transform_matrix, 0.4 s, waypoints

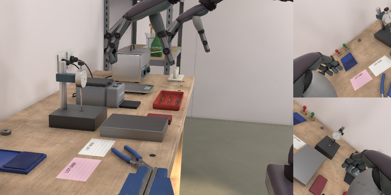R 473 -298 273, 0 0 -100, 100 0 0, 114, tips 15 -24 137, 21 109 141, 4 109 141, -13 110 136, -28 111 118. L 549 132 289, 0 0 -100, -100 0 0, 114, tips 15 24 137, 21 -109 141, 4 -109 140, -13 -110 136, -28 -111 118. Camera 396 955 409, 16 -96 -24, -98 -18 3
right matrix: 0.000 1.000 -0.001 0.473 1.000 0.000 0.000 -0.298 0.000 -0.001 -1.000 0.273; gripper: 0.114; thumb: 0.015 -0.024 0.137; index: 0.021 0.109 0.141; middle: 0.004 0.109 0.141; ring: -0.013 0.110 0.136; little: -0.028 0.111 0.118
left matrix: 0.000 -1.000 -0.001 0.549 -1.000 0.000 0.000 0.132 0.000 0.001 -1.000 0.289; gripper: 0.114; thumb: 0.015 0.024 0.137; index: 0.021 -0.109 0.141; middle: 0.004 -0.109 0.140; ring: -0.013 -0.110 0.136; little: -0.028 -0.111 0.118

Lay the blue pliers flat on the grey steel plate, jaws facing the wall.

left matrix: 0.035 -0.999 -0.002 0.552 -0.999 -0.035 0.001 0.126 -0.001 0.002 -1.000 0.280; gripper: 0.096; thumb: 0.015 0.013 0.139; index: 0.021 -0.097 0.141; middle: 0.004 -0.097 0.140; ring: -0.013 -0.098 0.136; little: -0.027 -0.101 0.121
